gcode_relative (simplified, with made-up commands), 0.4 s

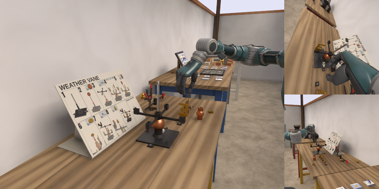R 473 47 189, 11 1 -99, 21 98 3, 26, tips 15 26 124, 24 67 125, 7 67 125, -10 40 66, -21 39 60. Base. Camera -1 791 429, 68 -67 -28, -71 -71 -2

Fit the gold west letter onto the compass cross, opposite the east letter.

G91 G1 X23.8 Y-42.2 Z-10.7 A-1.3 B-3.8 C-16.3 S26.2
